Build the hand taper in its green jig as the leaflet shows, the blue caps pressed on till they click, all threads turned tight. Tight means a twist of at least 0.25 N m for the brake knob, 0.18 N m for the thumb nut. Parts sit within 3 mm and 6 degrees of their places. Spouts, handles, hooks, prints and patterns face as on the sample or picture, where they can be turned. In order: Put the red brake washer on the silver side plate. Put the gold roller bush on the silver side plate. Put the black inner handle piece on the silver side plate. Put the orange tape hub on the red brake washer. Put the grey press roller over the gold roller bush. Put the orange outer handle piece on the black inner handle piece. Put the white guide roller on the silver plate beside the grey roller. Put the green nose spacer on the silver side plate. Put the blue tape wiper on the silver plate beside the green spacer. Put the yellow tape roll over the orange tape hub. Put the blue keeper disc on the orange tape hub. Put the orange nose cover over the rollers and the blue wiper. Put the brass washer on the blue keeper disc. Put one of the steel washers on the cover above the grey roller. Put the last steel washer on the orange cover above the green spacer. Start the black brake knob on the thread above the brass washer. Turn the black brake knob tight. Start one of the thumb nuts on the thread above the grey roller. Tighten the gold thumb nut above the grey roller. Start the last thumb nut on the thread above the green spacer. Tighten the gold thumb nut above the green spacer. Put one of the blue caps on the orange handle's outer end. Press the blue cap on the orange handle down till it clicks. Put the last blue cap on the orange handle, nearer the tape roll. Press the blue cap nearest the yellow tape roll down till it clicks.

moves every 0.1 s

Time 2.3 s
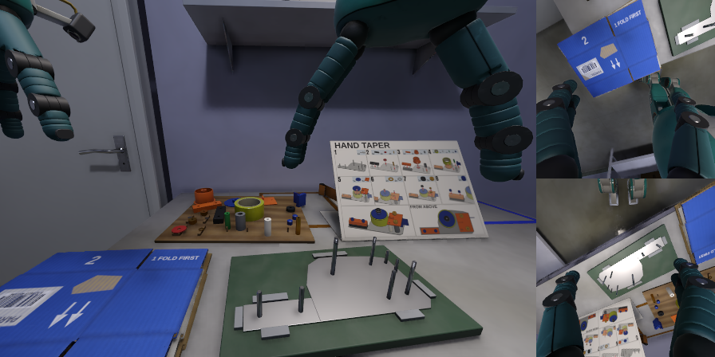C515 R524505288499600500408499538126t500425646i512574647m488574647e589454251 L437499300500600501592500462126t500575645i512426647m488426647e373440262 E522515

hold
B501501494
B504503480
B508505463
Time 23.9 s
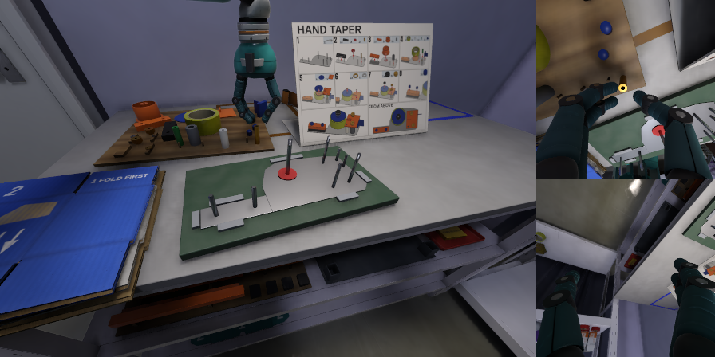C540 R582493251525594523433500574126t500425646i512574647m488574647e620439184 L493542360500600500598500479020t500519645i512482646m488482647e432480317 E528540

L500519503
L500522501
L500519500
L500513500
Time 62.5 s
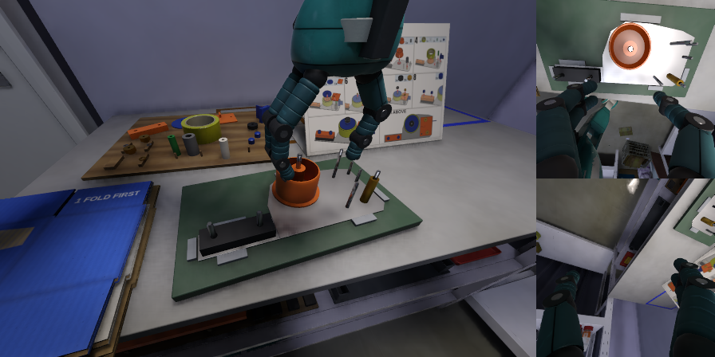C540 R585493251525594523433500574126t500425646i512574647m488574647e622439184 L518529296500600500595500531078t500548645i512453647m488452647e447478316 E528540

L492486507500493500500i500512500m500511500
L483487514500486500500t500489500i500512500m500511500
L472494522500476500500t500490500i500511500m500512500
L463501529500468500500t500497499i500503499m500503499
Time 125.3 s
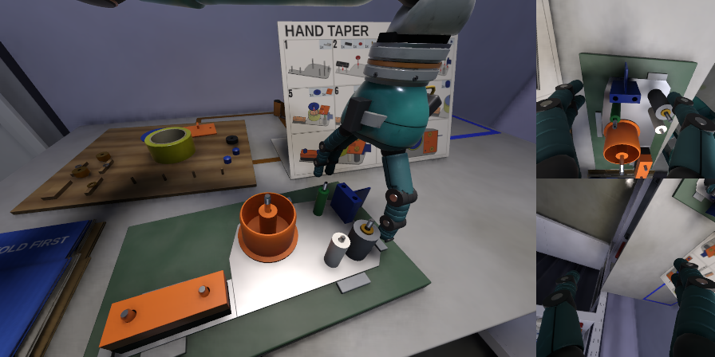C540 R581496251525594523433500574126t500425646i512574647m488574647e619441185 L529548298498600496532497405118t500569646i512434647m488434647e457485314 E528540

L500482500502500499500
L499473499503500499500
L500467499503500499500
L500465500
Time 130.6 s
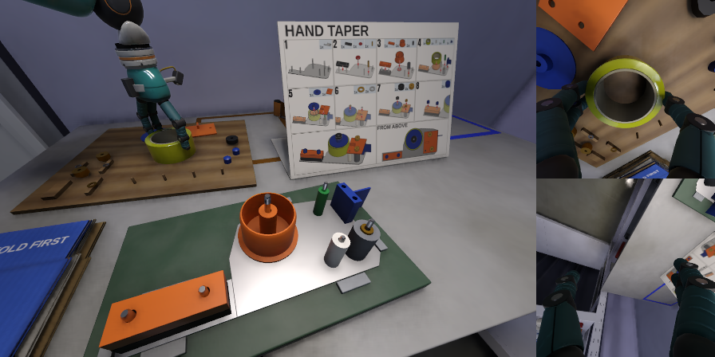C540 R581496251525594523433500574126t500425646i512574647m488574647e619441185 L438552350500600500585500447094t500557646i512445647m488445647e386471301 E528540

L500494500
L501486500
L501477499i500532498
L507472492
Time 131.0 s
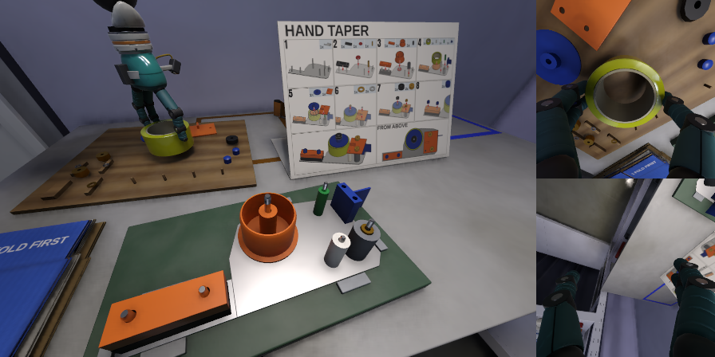C540 R581496251525594523433500574126t500425646i512574647m488574647e619441185 L439545350500600500585500447094t500556646i512445647m488445647e385468301 E528540

L517474481
L528478471
L534481465
L537482461
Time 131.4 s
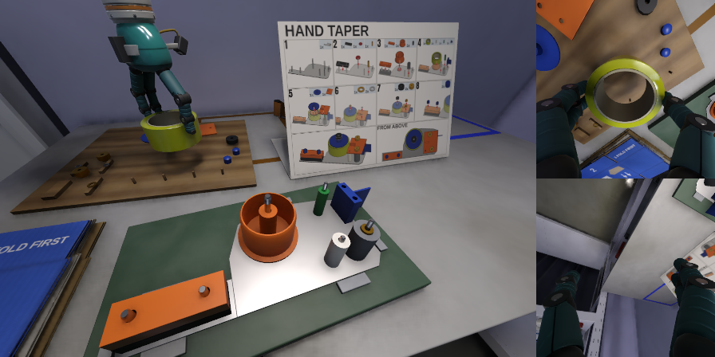C540 R581496251525594523433500574126t500425646i512574647m488574647e619441185 L451536337500600501585500447094t500556646i512445647m488445647e386464301 E528540

L538483459
L539483459
L539484460e523502515
L539484460e528502517
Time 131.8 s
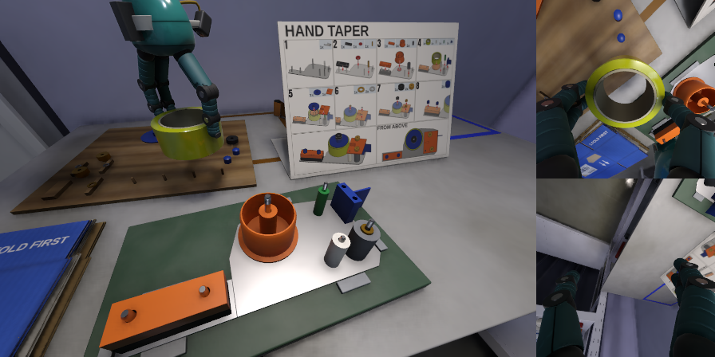C540 R581496251526594523433500574126t500425646i512574647m488574647e619441185 L469529319501600501585500447094t500556646i512445647m488445647e393465306 E528540

L539484460
L538484460
L538483460
L538485460500500501500
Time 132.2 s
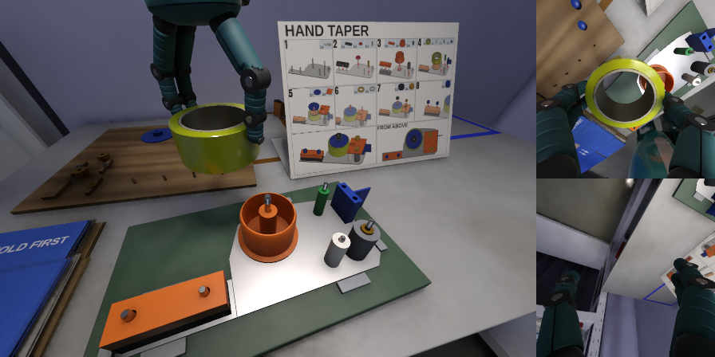C540 R581496251526594523433500574126t500425646i512574647m488574647e619441185 L486522301501600501585500447094t500556646i512445647m488445647e409467314 E528540

L537487462
L532495468
L523509476
L513521486
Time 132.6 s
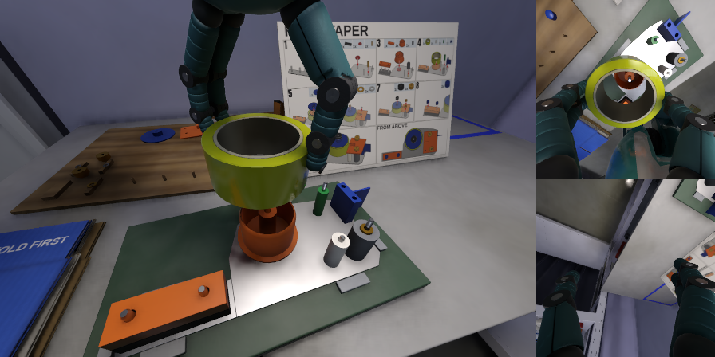C540 R581496251525594523433500574126t500425646i512574647m488574647e618441185 L498522289500600501585500447094t500556646i512445647m488445647e429470318 E528540

L505528495
L501526499
L500519500
L501510500
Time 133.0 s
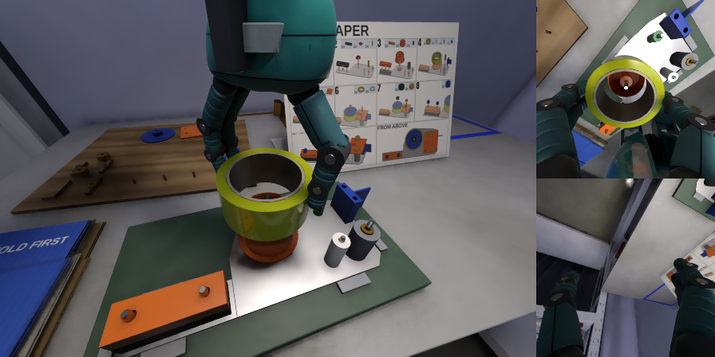C540 R581496251525594523433500574126t500425646i512574647m488574647e619441185 L499532288500600501585500447094t500556646i512445647m488445647e431477318 E528540

L500504500
hold
hold
L500501501
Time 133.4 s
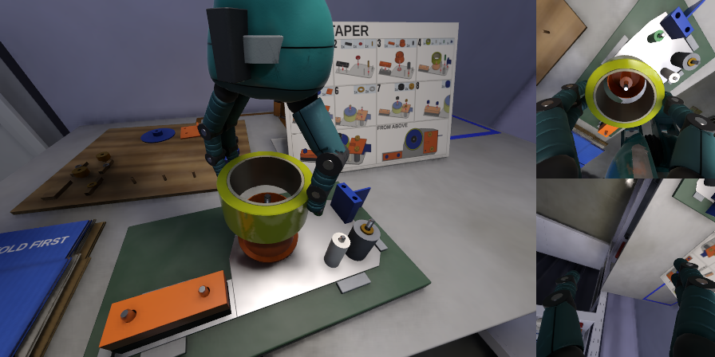C540 R581496251525594523433500574126t500425646i512574647m488574647e619441185 L499533288500600501585500447094t500556646i512445647m488445647e430477318 E528540

L501502501499500499500
L501503501
L501503501
L501504500
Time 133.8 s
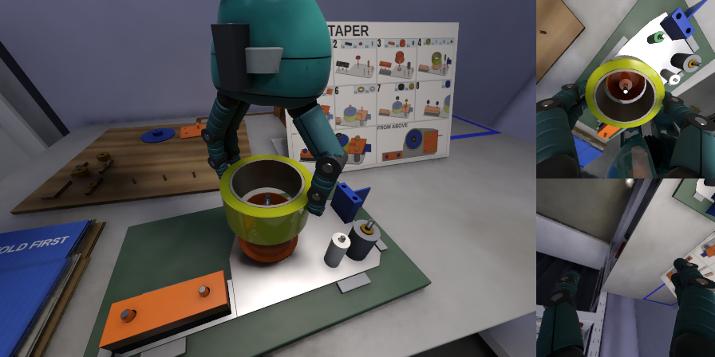C540 R581496251525594523433500574126t500425646i512574647m488574647e619441185 L499534289501600500585499447094t500556646i512445647m488445647e430478318 E528540

L501505500
L500506500
L500508500
L500514500e499505499
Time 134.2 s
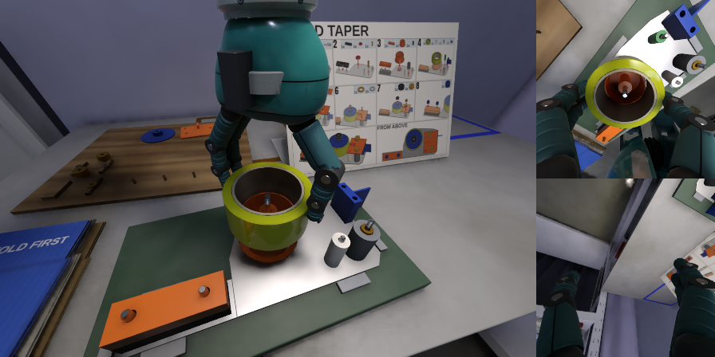C540 R581496251525594523433500574126t500425646i512574647m488574647e619441185 L500538289501600500585499447094t500556646i512445647m488445647e430480317 E528540

L500521500e499509498
L500524500e499513498
L500524500e499513498
L500518500
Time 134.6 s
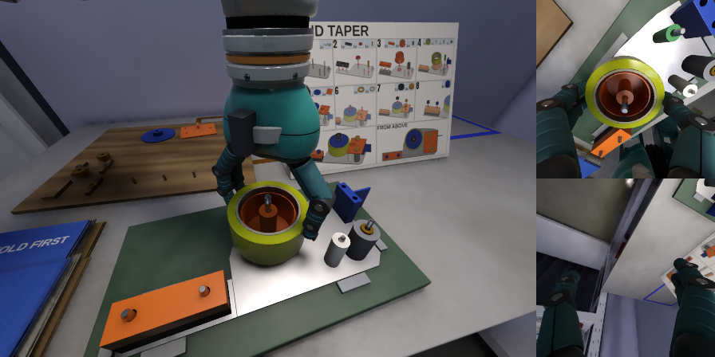C540 R581496251525594523433500574126t500425646i512574647m488574647e619441185 L500547289501600500585499447094t500556646i512445647m488445647e430484317 E528540

L500511500
L500506500
hold
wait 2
L500502500
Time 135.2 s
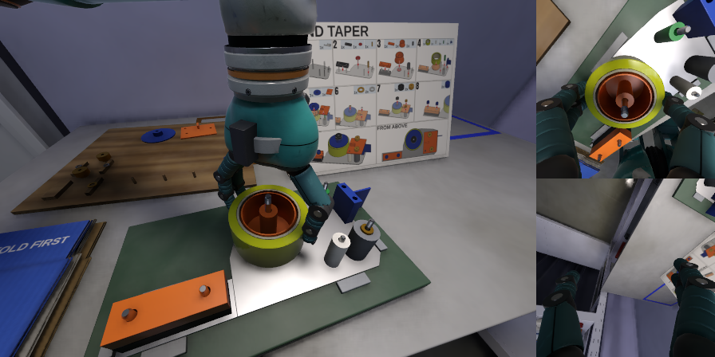C540 R581496251525594523433500574126t500425646i512574647m488574647e619441185 L500548289501600500585499447094t500556646i512445647m488445647e430485316 E528540

L500501500
L500500500
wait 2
L500501500t500480500i500516500m500517500
Lt500500499i500500501m500500501
Lt500501500i500499500m500499500
Lt500502500i500498500m500498500
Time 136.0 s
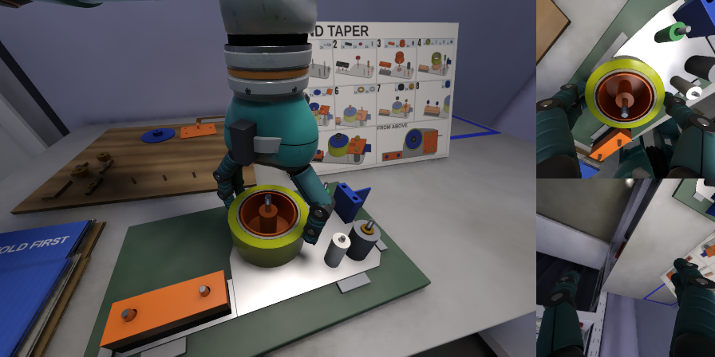C540 R581496251525594523433500574126t500425646i512574647m488574647e619441185 L500548288501600500585499447097t500558645i512443647m488443647e430485316 E528540

Lt500503501i500497500m500497500
Lt500508500i500493500m500493500
Lt500506500i500494500
Lt500502500i500498500m500498500
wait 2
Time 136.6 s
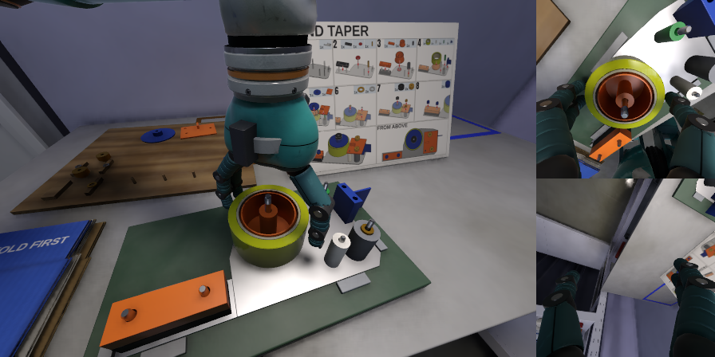C540 R581496251525594523433500574126t500425646i512574647m488574647e619441185 L500548288501600500585499447110t500564646i512437647m488437647e430485316 E528540

L500498500
L500495500
L500489500
L499484500
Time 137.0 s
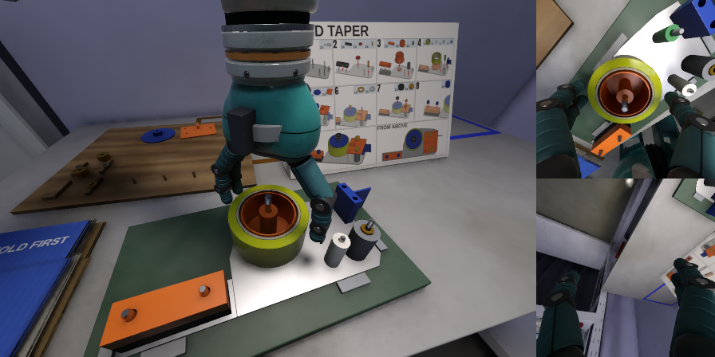C540 R581496251525594523433500574126t500425646i512574647m488574647e619441185 L500544288501600500585499447110t500564646i512438647m488437647e430484317 E528540

L499484500
L500487500500500501500
L500492500
hold
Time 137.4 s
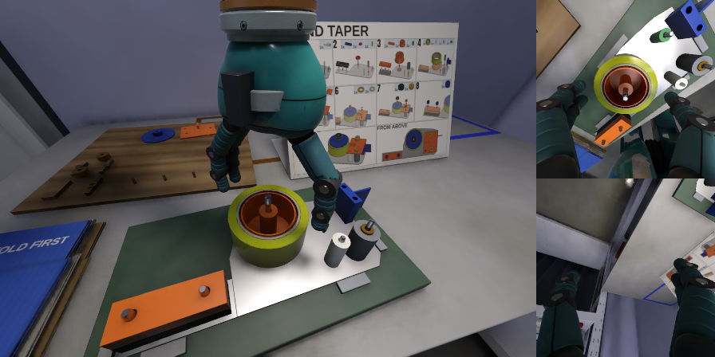C540 R581496251525594523433500574126t500425646i512574647m488574647e619441185 L499540288500600500585500447110t500564646i512438647m488437647e430481317 E528540

hold
hold
L500495500t500490500i500507500m500507500
L500488500t500486500i500511500m500511500
L500478500i500511500m500510500
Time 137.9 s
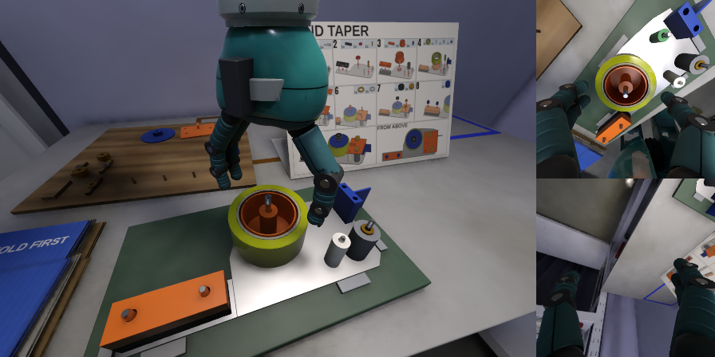C540 R581496251525594523433500574126t500425646i512574647m488574647e619441185 L499538288500600500585500447101t500559646i512441647m488441647e430479317 E528540

L498472502i500511500m500510500
L489476512t500497500i500511500m500511500
L478485523t500496500i500511500m500511500
L468497533500500500500t500494500i500511500m500511500
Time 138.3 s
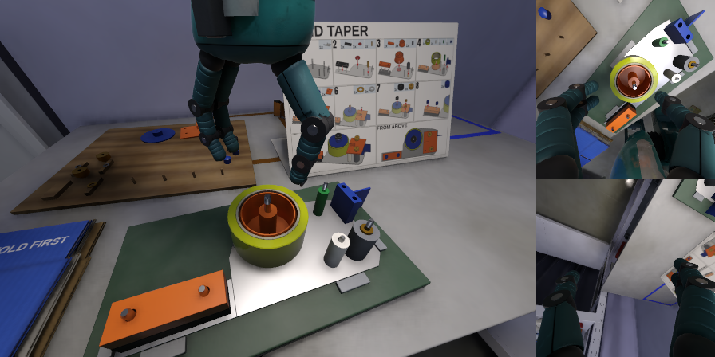C540 R581496251525594523433500574126t500425646i512574647m488574647e618441185 L495527294500600500585500447076t500550646i512457647m488456647e423472318 E528540

L463506539t500492500i500512500m500511500
L460510542t500492500i500512500m500512500
L459511543t500492500i500511500m500512500
L459511543t500489500i500506500m500506500
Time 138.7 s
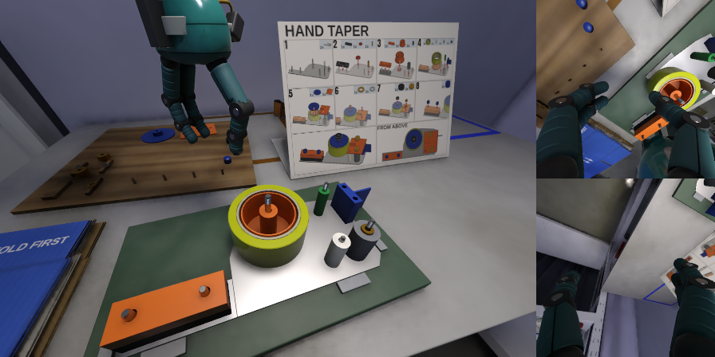C540 R581496251525594523433500574126t500425646i512574647m488574647e619441184 L477531311500600500585500447053t500540646i512470647m488469647e402469311 E528540

L460511543t500488500i500504500m500505500
L460511543t500499499i500502499m500503499
L459511543t500497499i500505499m500506499e477490485
L459511543500500499500t500496500i500501500m500501500e482491487
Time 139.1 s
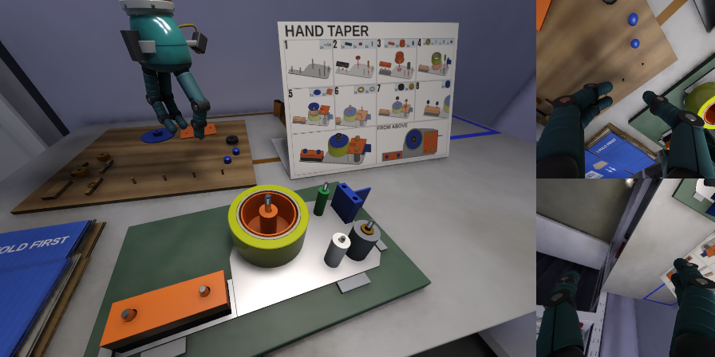C540 R581496251525594523433500574126t500425646i512574647m488574647e619441184 L459536330500600500585500447041t500533645i512475646m488475647e390466304 E528540

L460511544t500495500i500502500m500502500
L459512544501500500500t500491498i500505498m500505498
L459512543t500499500i500500499m500500499
L460511543t500500501i500497501m500497501
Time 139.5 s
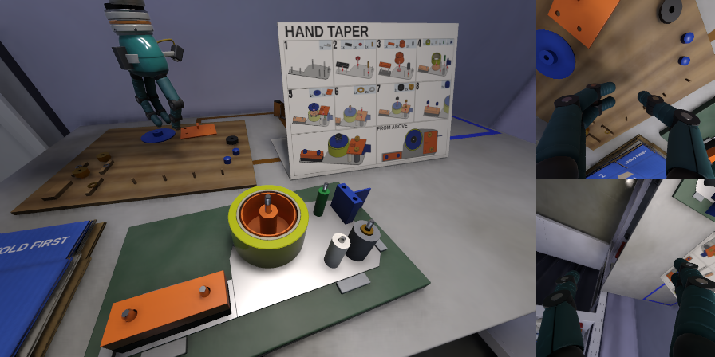C540 R581495251525594523433500574126t500425646i512574647m488574647e619441184 L443540346501600500585499447030t500525644i512478645m488478646e386465301 E528540

L460511544m500496501
L461512543i500498501
L462513541
L468514534501500500500
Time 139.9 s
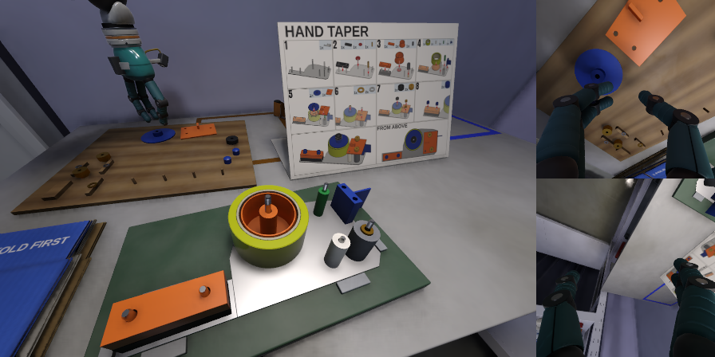C540 R581495251525594523433500574126t500425646i512574647m488574647e619441184 L423546367500600499585499447035t500527646i512475647m488475646e389470303 E528540

L476515526
L487514516
L495512507
L499507502
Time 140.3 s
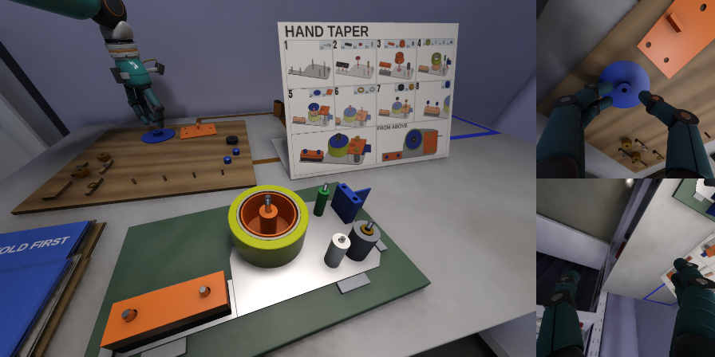C540 R581495251525594523433500574126t500425646i512574647m488574647e619441184 L417551374501600500585499447035t500527646i512475647m488475646e393475306 E528540

hold
hold
hold
hold
L500506498
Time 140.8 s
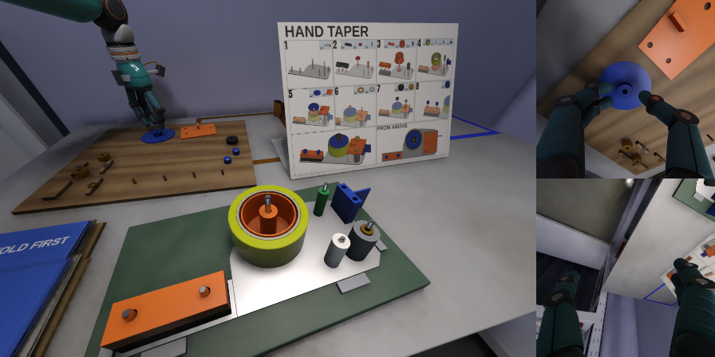C540 R581495251525594523433500574126t500425646i512574647m488574647e619441184 L416552374500600500585500447035t500527646i512475647m488475646e393475306 E528540

L499512496
L500514497500501500500
L500511499
L500506500
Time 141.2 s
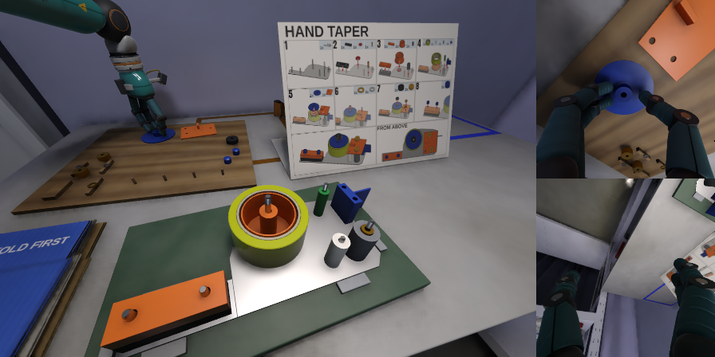C540 R581495251525594523433500574126t500425646i512574647m488574647e619441184 L416557373500600500584500446035t500527646i512475647m488475646e393477305 E528540

hold
hold
L500500500t500495500i500505500m500504500
Lt500494500m500505500
Lt500494500i500505500
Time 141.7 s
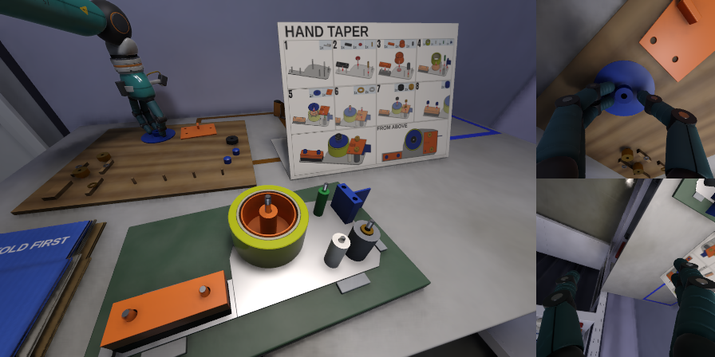C540 R581495251525594523433500574126t500425646i512574647m488574647e619441184 L416558373500600500584500446031t500525646i512477647m488476646e393477305 E528540

Lt500494500i500506500m500505500
Lt500494500i500505500m500505500
Lt500494500i500506500m500505500
Lt500499500i500501500m500505500
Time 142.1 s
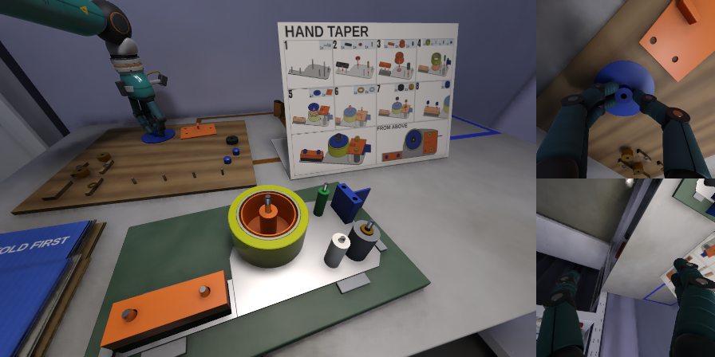C540 R581495251525594523433500574126t500425646i512574647m488574647e619441184 L416558373500600500584500446018t500518646i512483647m488482647e393477305 E528540

Lt500495498i500504498m500503499
Lt500490496i500508497m500506498
Lt500485494i500511496m500509496
L500499500
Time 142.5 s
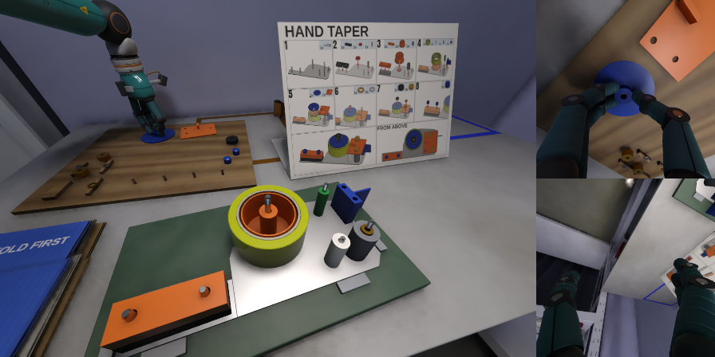C540 R581495251525594523433500574126t500425646i512574647m488574647e619441184 L416558373500600500584500446016t500517646i512484647m488483646e393477305 E528540

L500496500i500511496m500510496
L500490500
L503483497
L507477492
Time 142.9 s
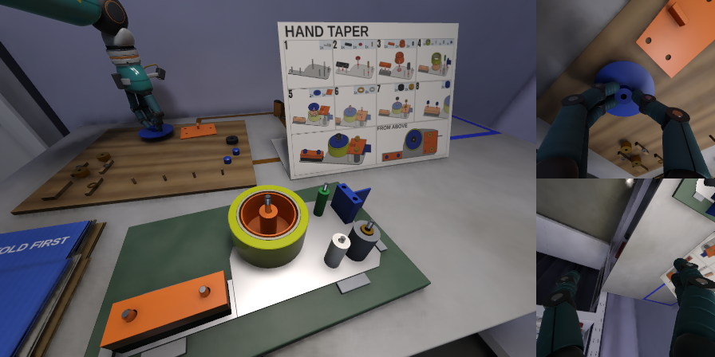C540 R581495251525594523433500574126t500425646i512574647m488574647e619441184 L417554373500600500584500446016t500516646i512484647m488483646e392475305 E528540

L517478482
L528481471
L535485463
L538487460
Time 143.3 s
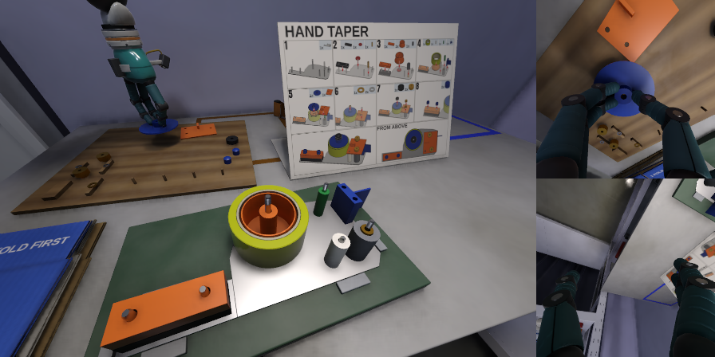C540 R581495251525594523433500574126t500425646i512574647m488574647e619441184 L428545362500600501584500446016t500516646i512484647m488483646e387468301 E528540

L539489458e496488497
L540489458
L540489458
L540489458499500500500
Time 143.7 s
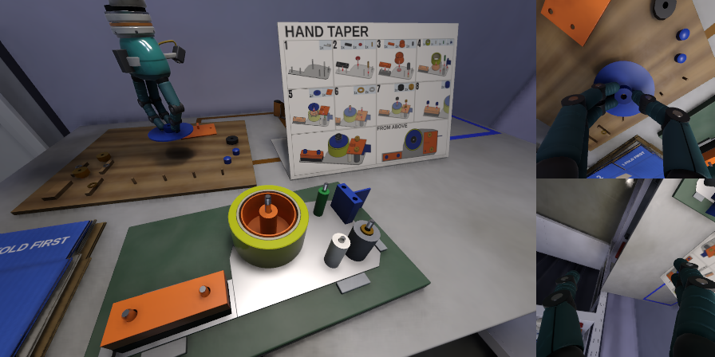C540 R581495251525594523433500574126t500425646i512574647m488574647e619441184 L447540342500600501584500446016t500516646i512484647m488483646e386465301 E528540

L540489458
L540489458
L540489458
L540489459
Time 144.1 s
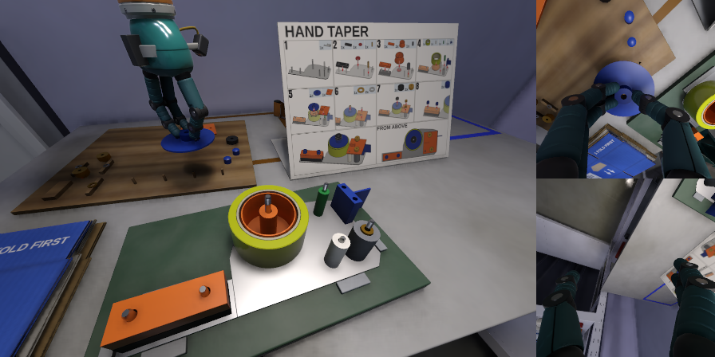C540 R581495251525594523433500574126t500425646i512574647m488574647e619441184 L465535324501600501584500446016t500516646i512484647m488483646e391466305 E528540

L540489459
L540489459e534506518
L539489459
L539489459
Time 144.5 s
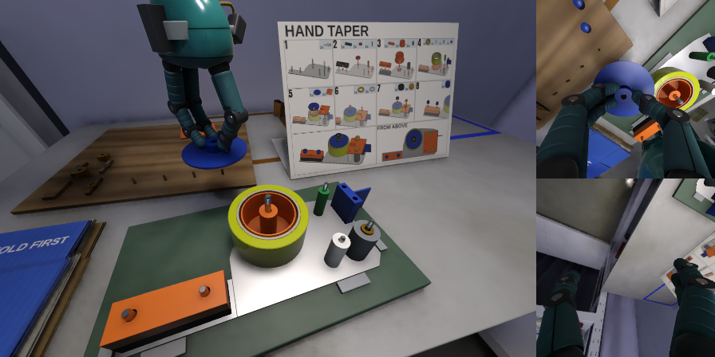C540 R581496251525594523433500574126t500425646i512574647m488574647e619441185 L483530306501600501584500446016t500516646i512484647m488483646e405470312 E528540

L538490460
L536493462499500501500
L531499468
L525505475
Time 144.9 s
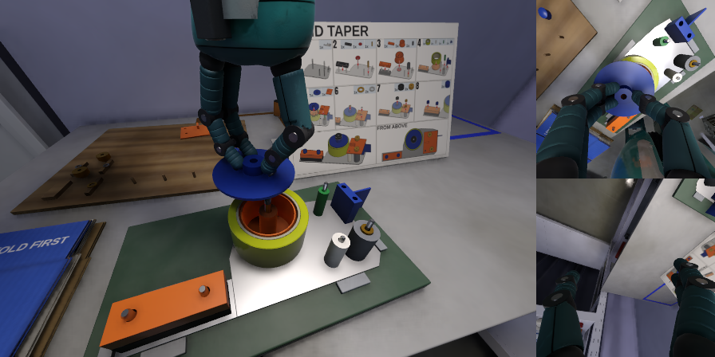C540 R581496251525594523433500574126t500425646i512574647m488574647e618441185 L497529290500600500584500446016t500516646i512484647m488483646e426474318 E528540

L513509487
L504510496
L500507500
hold
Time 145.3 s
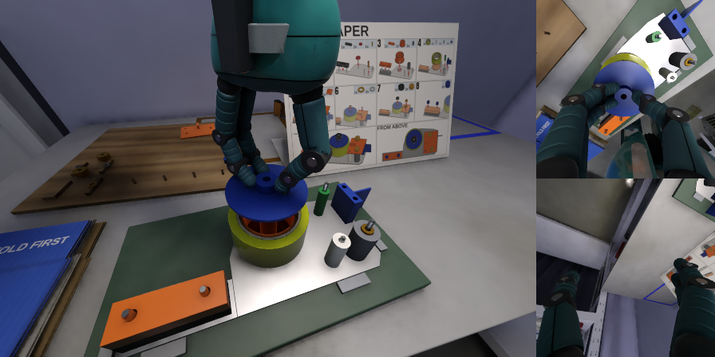C540 R581496251525594523433500574126t500425646i512574647m488574647e619441185 L500532288500600500584500446016t500516646i512484647m488483646e431477318 E528540

hold
L500500500
hold
L500502500
L501504500501500499500
L501505500
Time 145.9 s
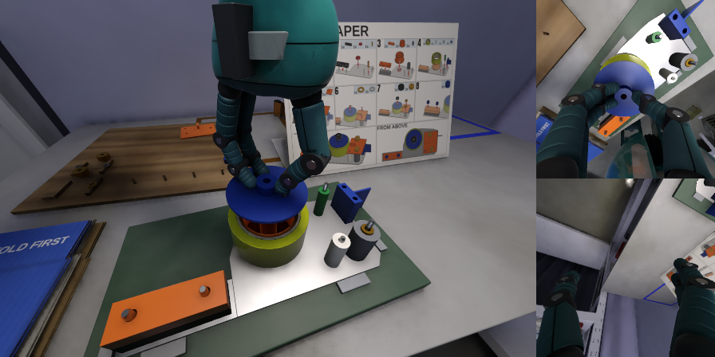C540 R581496251525594523433500574126t500425646i512574647m488574647e619441185 L500533288500600500584500446016t500516646i512484647m488483646e431477318 E528540

L501504500
L501504500501500500500
L501505500
L500505499
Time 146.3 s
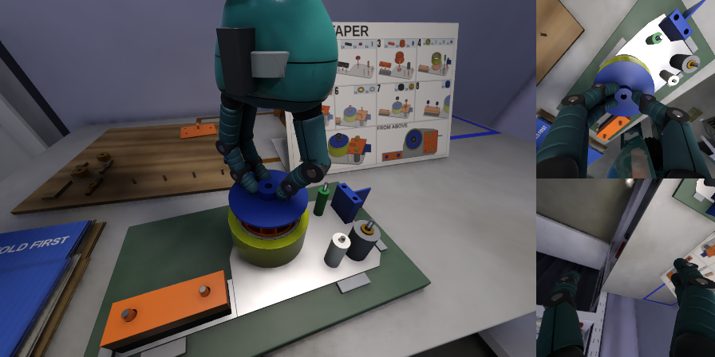C540 R581496251525594523433500574126t500425646i512574647m488574647e619441185 L500535288501600502584500446016t500516646i512484647m488483646e431479318 E528540

L500507500
L500511500
L500514500
L500512500
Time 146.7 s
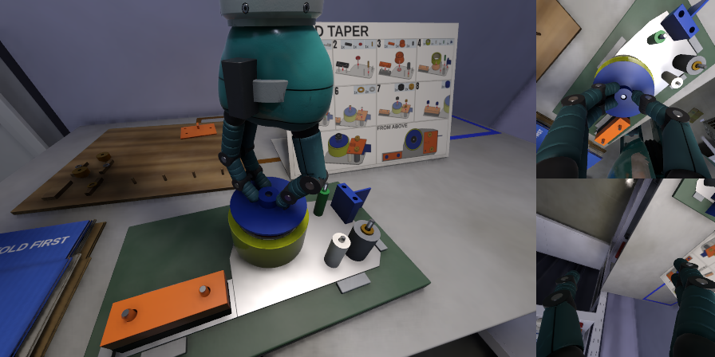C540 R581496251526594523433500574126t500425646i512574647m488574647e619441185 L500538288501600502584500446015t500516645i512484646m488483646e431480317 E528540

L500513500
hold
L499513500
hold
